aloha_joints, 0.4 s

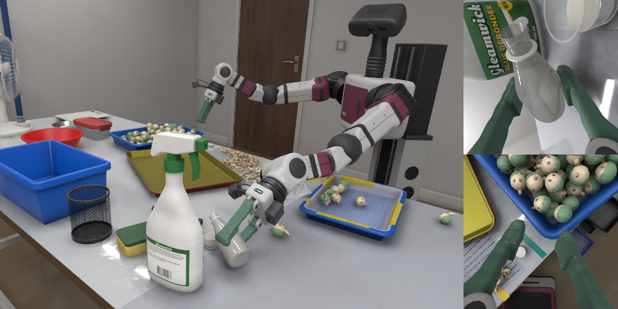R joints 69 25 50 -154 95 -156, 661 -187 107, 41 9 -91, -28 -94 -22, 40. L joints 50 42 29 3 -32 133, 633 640 49, 67 56 -49, -26 -44 -86, 40. Torso joints 563. Camera 704 1179 402, -12 -94 -31, -99 11 5
[0.874, 0.736, 0.506, 0.056, -0.565, 2.322, 0.40, 1.204, 0.433, 0.873, -2.679, 1.656, -2.720, 0.40, 0.563]

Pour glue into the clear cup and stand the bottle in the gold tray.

[0.830, 0.834, 0.821, 0.386, -0.848, 2.305, 0.31, 1.203, 0.433, 0.874, -2.680, 1.656, -2.720, 0.40, 0.563]
